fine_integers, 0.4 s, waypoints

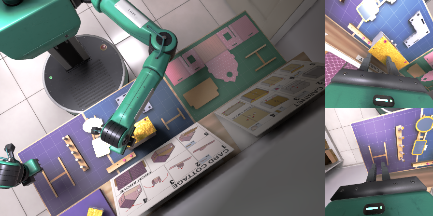R 584 -294 196, -1 0 -100, 0 100 0, 15. L 669 68 194, 5 7 -100, -56 83 2, 45. Base. Camera 821 137 1288, -17 10 -98, 53 85 0
58447,-29395,19610,74,-31344,-55,1536,66940,6806,19406,-8995,29360,725,4530,0,0,0

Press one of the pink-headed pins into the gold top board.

58415,-29437,19595,68,-31394,-124,1536,67840,4473,18906,-47,30421,1537,3480,3,15,-1
